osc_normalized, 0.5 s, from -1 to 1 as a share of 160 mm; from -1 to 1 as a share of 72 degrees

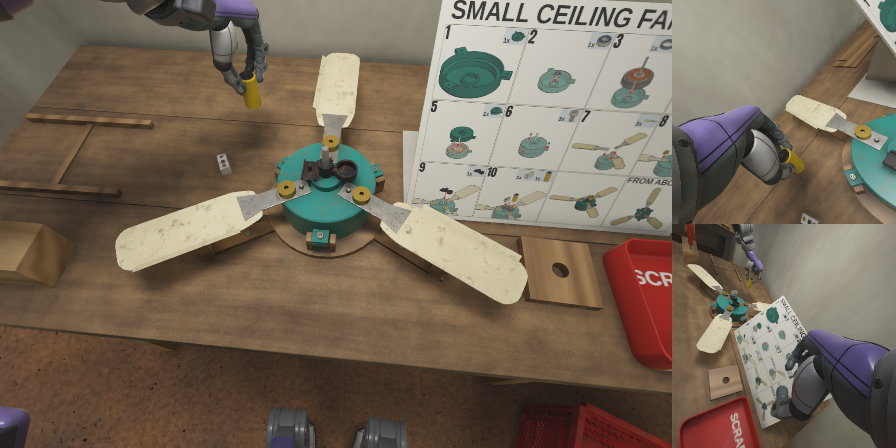R 364 -416 323, 0 -1 -100, 74 67 0, 16, tips 17 25 106, 17 69 108, 6 44 74, -10 40 66. L 550 172 161, 0 0 -100, -94 34 0, 17, tips 15 -30 124, 24 -63 125, 6 -63 125, -10 -43 56. Base. Head 6 61. Camera 160 6 467, 48 5 -88, 10 -100 0

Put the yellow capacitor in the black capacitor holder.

[0.000, 0.000, 0.000, 0.000, 0.000, 0.000, 0.67, 0.000, 0.000, 0.000, 0.000, 0.000, 0.000, 0.000, 0.000, 0.000, 0.000, 0.000, 0.000, -0.389, -0.581, 0.232, -0.001, -0.001, -0.208, 0.95, 0.000, 0.000, 0.000, 0.000, 0.000, 0.000, 0.000, 0.000, 0.000, 0.000, 0.000, 0.000, 0.000, 0.000, 0.000, 0.000, 0.000]
